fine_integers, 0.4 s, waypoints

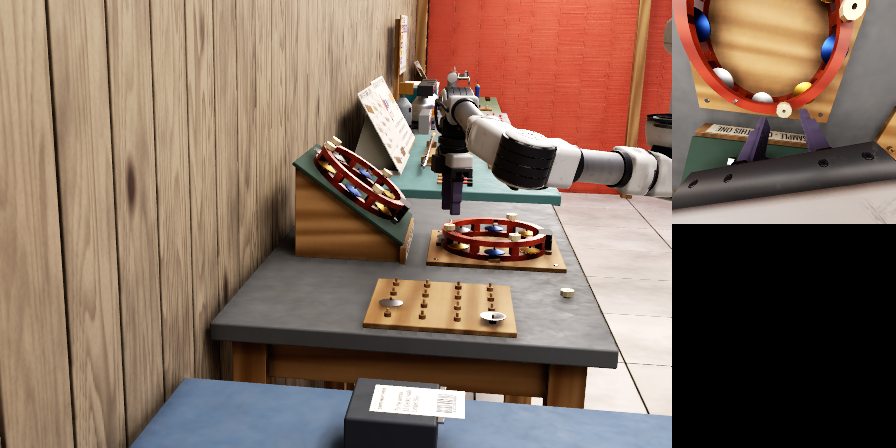R 653 -171 106, 1 -1 -100, -29 96 -1, 42. Base. Camera 753 1609 490, 8 -97 -23, -100 -9 1
65276,-17132,10623,-4620,30997,-164,4240,0,0,0

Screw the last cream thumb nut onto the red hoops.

65288,-17108,10567,-4632,31005,-151,4240,-1012,-408,1
